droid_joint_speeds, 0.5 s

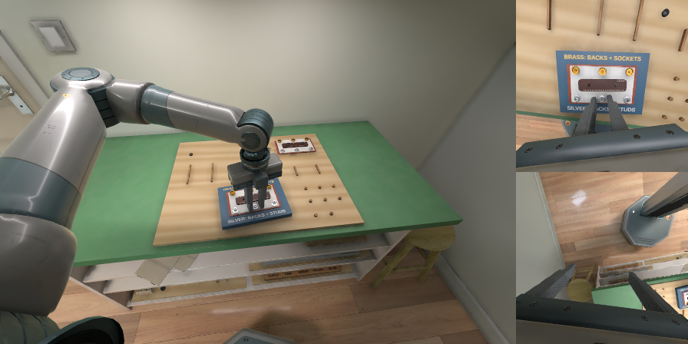R joints 17 109 11 120 -59 104 -147, 347 -493 318, 0 0 -100, 0 100 0, 128. L joints 95 31 -100 122 90 -82 -55, 486 102 50, 0 0 -100, 58 -82 0, 24. Torso joints 614. Base. Head 12 44. Camera 134 16 542, 70 16 -70, 22 -98 0

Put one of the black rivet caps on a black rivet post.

[0.00, 0.00, 0.00, 0.00, 0.00, 0.00, 0.00, 0.00, 0.04, 0.00, 0.04, -0.03, 0.07, -0.03, -0.03, 0.81, 0.000, 0.000, 0.000, 0.000, 0.00, 0.00]
